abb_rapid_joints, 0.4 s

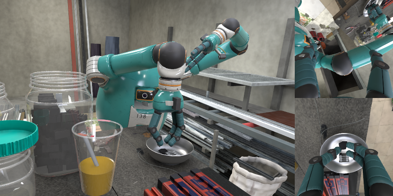R joints 139 -10 124 78 72 90 55, 571 -195 44, 0 1 -100, 1 100 1, 12, tips 0 -16 145, 12 14 147, -12 13 146. L joints 136 84 -82 116 -26 55 17, 364 34 253, -5 -79 -61, 79 -40 46, 126, tips 0 75 145, 12 -74 147, -12 -74 147. Torso joints 438. Camera 1052 -537 300, -84 48 -23, 48 87 6
T_ROB_R: MoveAbsJ [139.2,-10.1,123.9,77.5,72.4,89.7,55.3], vmax, fine, tool0;
T_ROB_R: g_MoveTo 11.9;
T_ROB_R: Set_thumb [0.0,-15.6,145.2];
T_ROB_R: Set_index [11.5,13.9,146.6];
T_ROB_R: Set_middle [-11.5,12.8,145.8];
T_ROB_L: MoveAbsJ [136.2,83.6,-82.5,115.7,-26.5,54.7,17.4], vmax, fine, tool0;
T_ROB_L: g_MoveTo 126.1;
T_ROB_L: Set_thumb [0.0,75.1,145.4];
T_ROB_L: Set_index [11.5,-74.0,146.6];
T_ROB_L: Set_middle [-11.5,-74.1,146.5];
Set_torso [438.1];

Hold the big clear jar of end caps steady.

T_ROB_R: MoveAbsJ [146.8,-5.8,120.8,78.2,67.1,94.8,51.2], vmax, fine, tool0;
T_ROB_R: g_MoveTo 26.9;
T_ROB_R: Set_thumb [0.0,-22.4,145.5];
T_ROB_R: Set_index [11.5,21.0,146.9];
T_ROB_R: Set_middle [-11.5,21.2,146.9];
T_ROB_L: MoveAbsJ [137.4,76.9,-90.7,125.6,-31.0,23.6,31.4], vmax, fine, tool0;
